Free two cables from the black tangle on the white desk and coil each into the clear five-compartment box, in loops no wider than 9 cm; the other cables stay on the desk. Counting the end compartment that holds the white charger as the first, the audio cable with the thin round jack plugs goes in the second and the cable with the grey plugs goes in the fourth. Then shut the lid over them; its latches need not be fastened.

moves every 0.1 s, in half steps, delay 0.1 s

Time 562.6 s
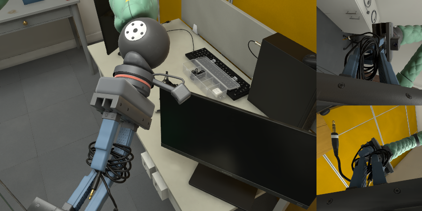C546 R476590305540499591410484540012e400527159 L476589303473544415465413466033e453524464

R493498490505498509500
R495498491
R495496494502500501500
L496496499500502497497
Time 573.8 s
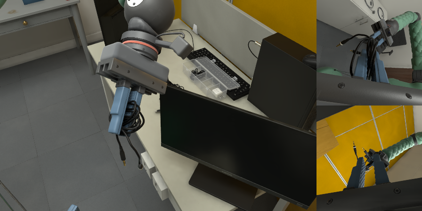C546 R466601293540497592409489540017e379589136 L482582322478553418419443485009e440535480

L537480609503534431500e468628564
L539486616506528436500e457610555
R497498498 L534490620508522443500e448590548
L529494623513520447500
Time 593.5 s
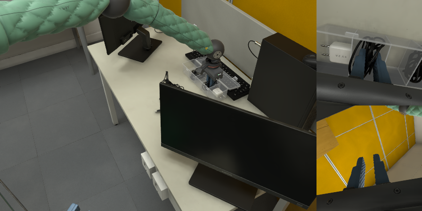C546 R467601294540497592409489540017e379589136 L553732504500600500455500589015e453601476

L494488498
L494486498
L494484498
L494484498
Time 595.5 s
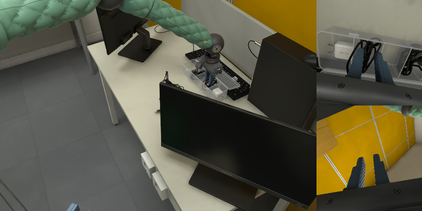C546 R467601294540497592409489540017e379589136 L551723503494600497455500589021e451597479

L496484499490500520500
L496484499491500518500
L496482499491500515500
L496482499492500514500
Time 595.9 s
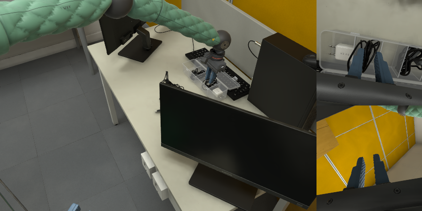C546 R467601294540497592409489540017e379589136 L551721503481598489455501589021e457602472

L497480498493500515500
L498480499493500515500
L497482498493500512500
L495486496495500506500
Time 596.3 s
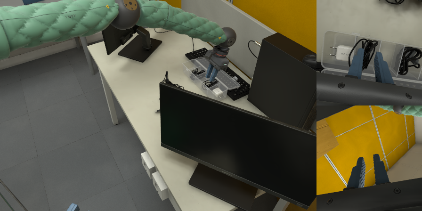C546 R467601294540497592409489540017e379589136 L551718503471594484454501589021e464609464

hold
hold
L492492497502500501500
hold
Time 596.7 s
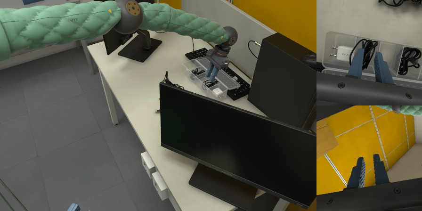C546 R467601294540497592409489540017e379589136 L551718503470594483454501589021e464609463

hold
hold
hold
hold
L491492498
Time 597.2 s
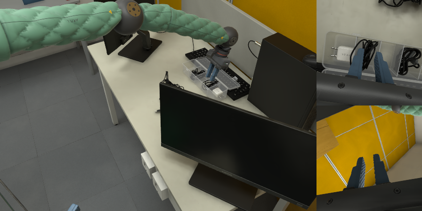C546 R467601294540497592409489540017e379589136 L551718503469594484454501589021e465610462

hold
hold
hold
L504490495507500488514
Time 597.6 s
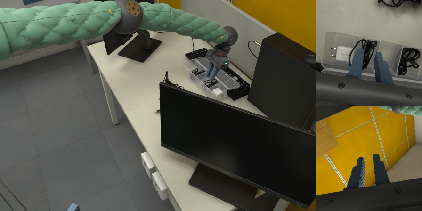C546 R467601294540497592409489540017e379589136 L551718503470594484454501589021e464610463

L512488494513498477526
L514486495515498471500
L515490494515498471522
L514494495516496472500
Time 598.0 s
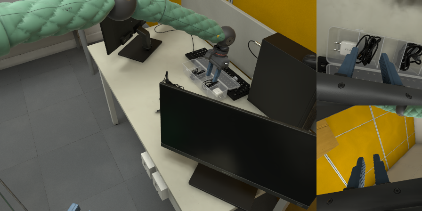C546 R467601294540497592409489540017e378589136 L554717502485599492454500589053e455598475

L514500495515496474500
L509506495508498483500
L504510495
L500512497501500498500
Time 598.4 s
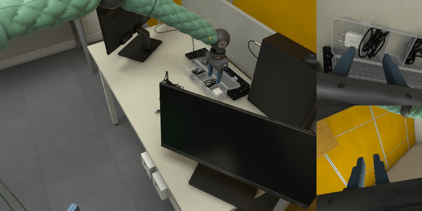C546 R467601294540497592409489540017e379589136 L557718502500600500452500588054e452595479

L497512498e523518477
L496512499e524520476
L497510498e525520474
hold
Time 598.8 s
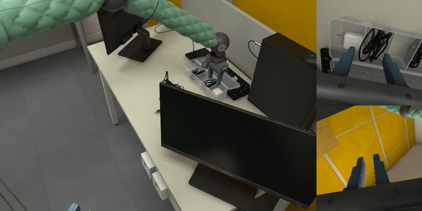C546 R467601294540497592409489539017e379589136 L557722502500600500452500588054e453596477

L496496499
hold
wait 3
L496496502500500500497
L494494505
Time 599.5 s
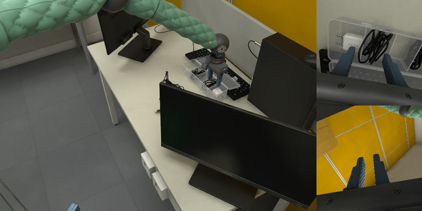C546 R467601294540497592409489540017e379589136 L557723502500600500452500588054e454597477

L492494507
L492494507500500500497
L492494507
L492494507500498500497
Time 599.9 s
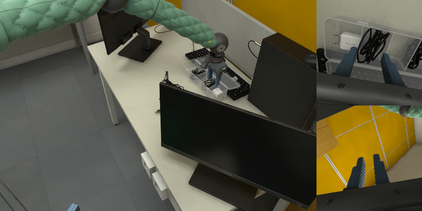C546 R467601294540497592409489540017e379589136 L556723503500600500452500588047e453597477

L494494505502498501500
L495494504504500501497
L496494502504500501500
L493494502503500502497
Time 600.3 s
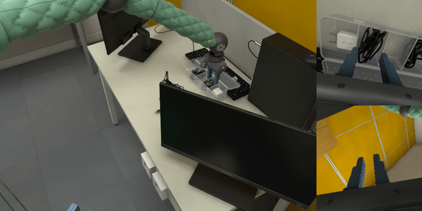C546 R467601294540497592409489540017e379589136 L556723505499600502451498587042e453596477

L494494501503500502500
L494494501504500501497
hold
L497496500502500501497
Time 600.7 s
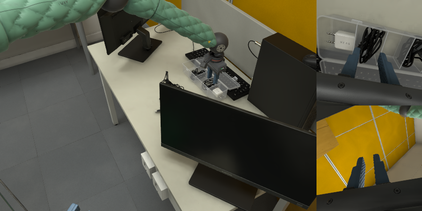C546 R467601294540497592409489540017e379589136 L555723505498600504451496587036e453596477

hold
L497494498500500500497
L496494499
L496494499500500500497
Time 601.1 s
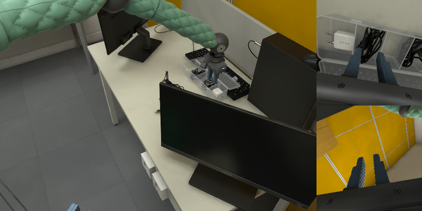C546 R467601294540497592409489540017e379589136 L555723506497600504451495587030e454596477

hold
L498494499501500498497
hold
L496494499500500500497
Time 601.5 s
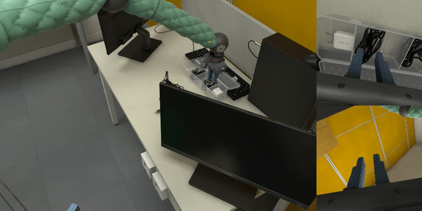C546 R467601294540497592409489540017e379589136 L555723506498600504451495587024e454596477

hold
L496494499502500501496
hold
L497494498500500500496
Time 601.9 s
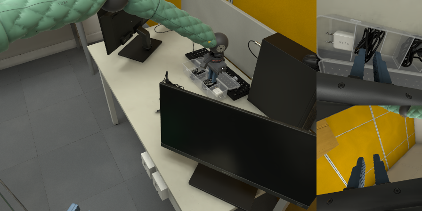C546 R467601294540497592409489540017e379589136 L555723506497600505451495587017e454596477

hold
L497494498501502498497
hold
L497494500500500500497
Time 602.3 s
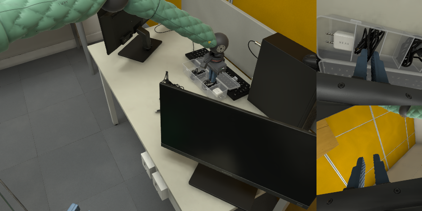C546 R467601294540497592409489540017e379589136 L555723506498600505452495588009e454596477

L497494500
L497494498500500500497
hold
hold
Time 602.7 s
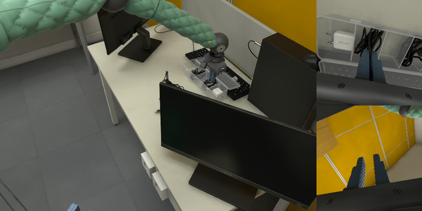C546 R467601294540497592409489540017e379589136 L555723506497600505452495588003e454596477

L496496499502500501500
L494500501504500501500
L494504501504500501506
L494506501505500504500
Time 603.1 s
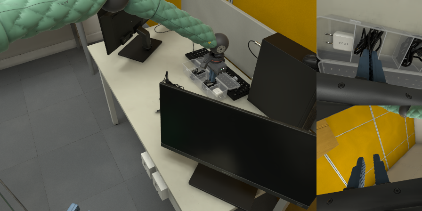C546 R467601294540497592409489540017e379589136 L555724506497600506452493588003e454597476

L493506500505500504500
L494506498504500501500
L494506501504500501500
L494506501
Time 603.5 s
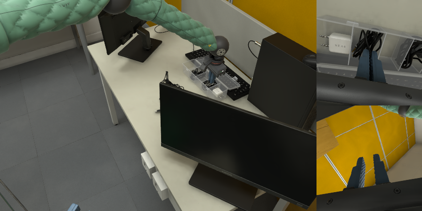C546 R467601294540497592409489540017e379589136 L554726506495599509452489587003e456598475

L494506498502498501500
L493506500502498501500
L496506499503500502500
L496506499
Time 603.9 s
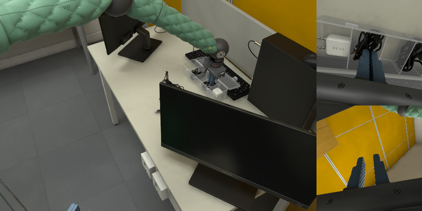C546 R467601294540497592409489540017e379589136 L554728506494599511452488587003e456599474

L494506498503500500500
L496506499503500500500
L496504499
hold
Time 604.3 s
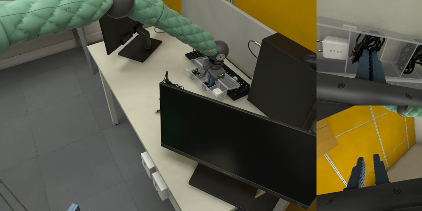C546 R467601294540497592409489540017e379589136 L554731506493599513452486587003e458601472

hold
hold
L497496498500500500510
L498496496498500499506
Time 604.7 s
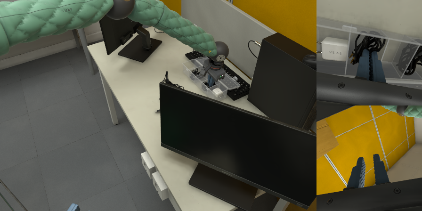C546 R467601294540497592409489540017e379589136 L553731507493599513452486587003e458601472

hold
L497494498498500499504
L498494496
L498492496498500499506
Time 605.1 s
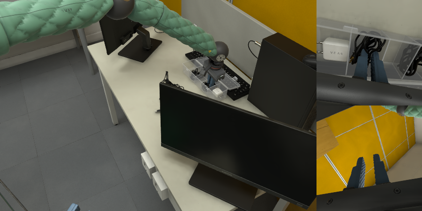C546 R467601294540497592409489540017e379589136 L554731506494599511452487587008e458601472

L498490496
L500488497498500499504
L498486496
L498484496498500499500
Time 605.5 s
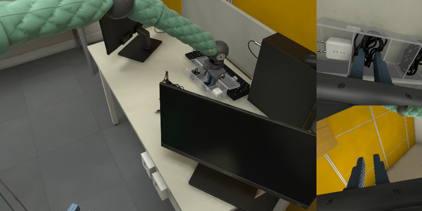C546 R467601294540497592409489540017e379589136 L554730506494599510452488587018e457600473

L498480496497500498500
L497478498497500498500
L496476499497500498500
L497476498497500498503
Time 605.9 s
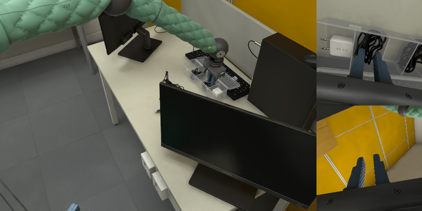C546 R467601294540497592409489540017e379589136 L554727505496600508452491587018e455598476

L497474498495500496500
L497472498495500496500
L497468500495500496500
L498466499494500498500
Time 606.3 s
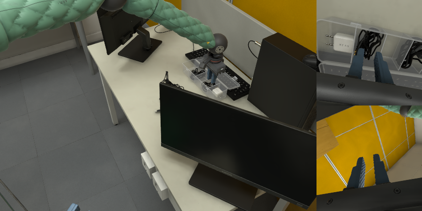C546 R467601294540497592409489540017e379589136 L554722505498600504452495587021e452595479

L497462498492500497500
L497464498494500495500
L496476499497500498500
hold
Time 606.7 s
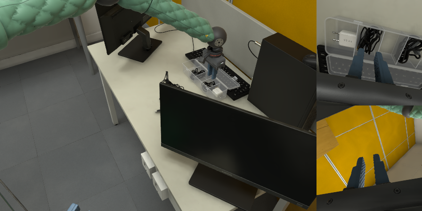C546 R467601294540497592409489540017e379589136 L554716505500600500452500588021e448592482

L498494499
hold
hold
L496494499
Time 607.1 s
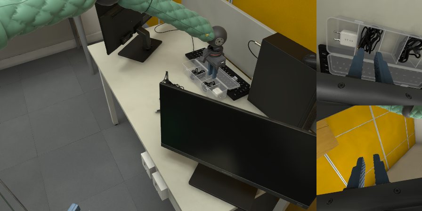C546 R467601294540497592409489540017e379589136 L554716505500600500452500588021e448593482

L500492503503514500500
L509490512510536497500
L517488518514554495497
L521488519514560495500e526506477
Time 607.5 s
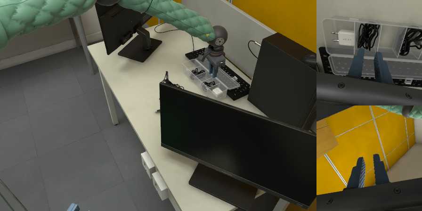C546 R467601294540497592409489540017e379589136 L556715507502600504468496595021e449593482

L521488519514560495500
L519488517515558497500
L518488519515558497500
L521486519515560494500
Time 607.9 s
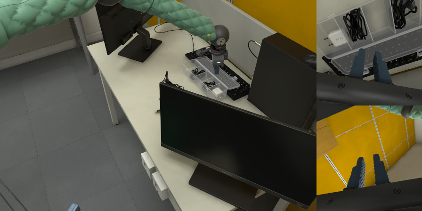C546 R467601294540497592409489540017e379589136 L561714511508599513512487598018e450592481

L519486517515558494500
L519488517515560497500
L521488516514558495500
L522488517514560495500
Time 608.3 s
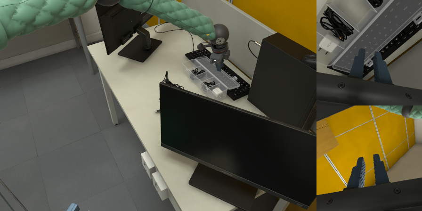C546 R467601294540497592409489540017e379589136 L566712515518597517552476582018e449593481

L521488516514560495497
L520488513515560497500
L514488511514546495500
L506490505505522496500
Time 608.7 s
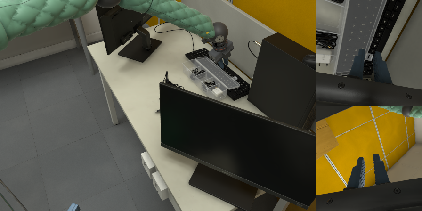C546 R467601294540497592409489540017e379589136 L571711519528594517580467550018e449594481

L497492500501506498500
hold
L497494498
hold
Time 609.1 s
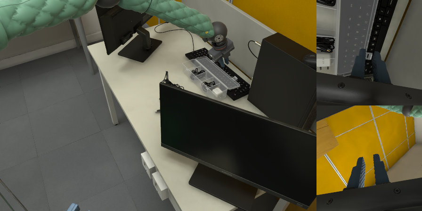C546 R467601294540497592409489540017e379589136 L572711520530594517582466545015e448595482

hold
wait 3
L498492496
hold
hold
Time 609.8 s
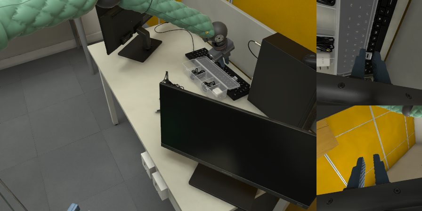C546 R467601294540497592409489540017e379589136 L572710519530594517582466545015e448595482

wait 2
R496500499
R496504499
R496508499e514502505 Le518512486
R496510499e514508505
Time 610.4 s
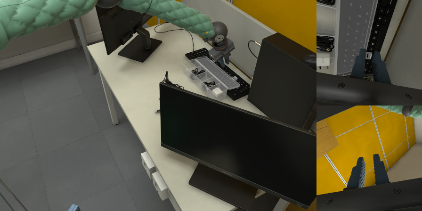C546 R467602294540497592409489540017e378589136 L572710519530594517582466545015e448595482

R497512500e514510505 Le512520491
R498514499e514510505 L496492499e508522493
R496518499e514514505 Le509522492
R496522499e512520504 Le509524495
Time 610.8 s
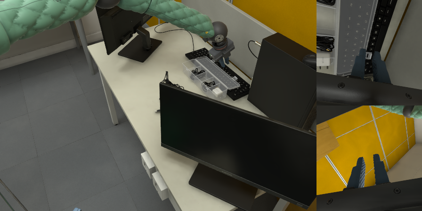C546 R467606294540497592409489540017e379593136 L572710519530594517582466545015e447596483

R496522499e514522505 Le509526495
R497528498e514524505 Le506528495
R497526500e514524505 Le505526496
R496534499e514530505 L496494499e505530496
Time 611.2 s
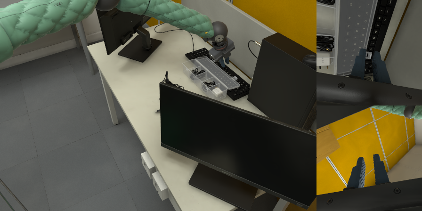C546 R467611294540497592409489540017e379598136 L572710519530594517582466545015e445599485

R496534499e514532505 Le504532498
R496534499e514530505 Le505532496
R497538500e514534505 Le505532496
R498538499e514532505 Le506528495
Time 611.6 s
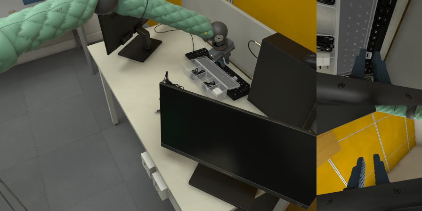C546 R467620294540497592409489540017e379608136 L572710519530594517582466545015e441605488

R497540498e514534505 Le508530496
R496540499e512538504 Le505534496
R496540499e514540505 Le504538498
R497542500e514540505 Le504540498
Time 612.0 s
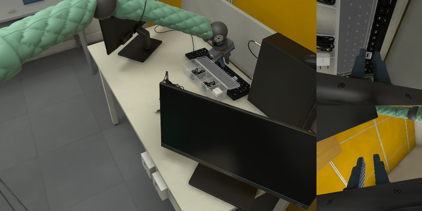C546 R467629294540497592409489540017e379614136 L572710519530594517582466545015e439609489

R497540500e514536505 Le505536496
R496532499e512532504 Le508532496
R496538499e512536504 Le508536496
R497542498e512540504 Le505540496
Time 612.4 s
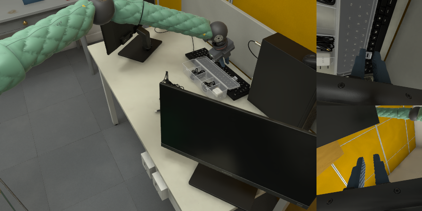C546 R467639294540497592409489540017e379626136 L572710519530594517582466545015e436617491

R498544499e512542504 Le505540496
R497542500e512540504 Le508540496
R497536500e512536504 Le509536495
R496538499e512536504 Le509536495
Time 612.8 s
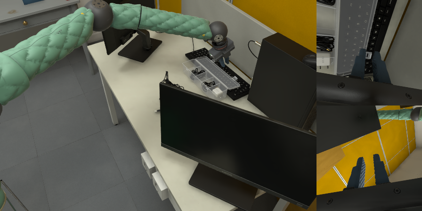C546 R467647294540497592409489540017e379633136 L572710519530594517582466545015e434624493

R496540499e512538504 Le509538495
R496540499e512540504 Le509540495
R498540499e512540504 L497496498e509540495
R498538499e512538504 Le509540495
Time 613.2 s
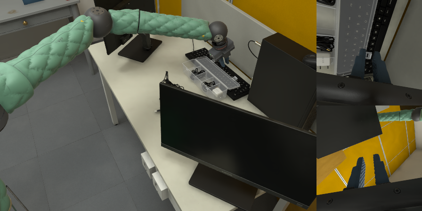C546 R467657294540497592409489540017e379644136 L572710519530594517582466545015e431633494

R497536500e512538504 Le510540493
R496532499e510536503 Le512536494
R496532499e509534505 Le513532493
R497530498e509528505 Le513528493
